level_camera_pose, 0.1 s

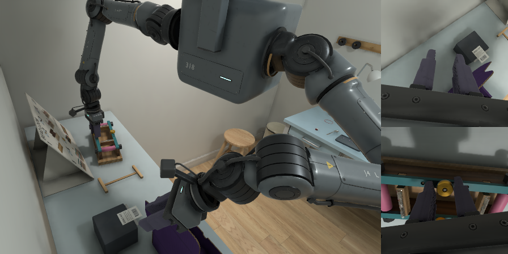R -401 678 981, 1 100 0, -67 0 74, 31. L -39 416 318, -69 71 13, 18 0 98, 30. Base. Camera 765, 5 52 85, 99 -10 0
R400669495501600500433500574031 L490604330431571513518500598030 B500500500

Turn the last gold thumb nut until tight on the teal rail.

R400669495500600500407500536031
